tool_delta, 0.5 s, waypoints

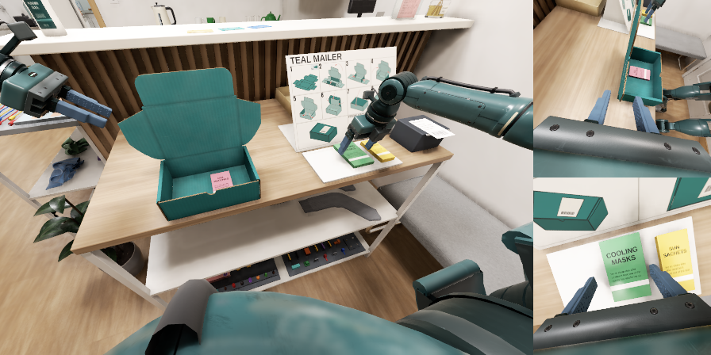R 284 370 519, -8 97 24, 95 1 30, 92. L -359 202 402, 70 67 23, 31 1 -95, 40. Base. Head -18 44. Camera 1237, 0 70 72, 100 0 0

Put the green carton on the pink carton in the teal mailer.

R497507505500500500500 L500500500 B500500500
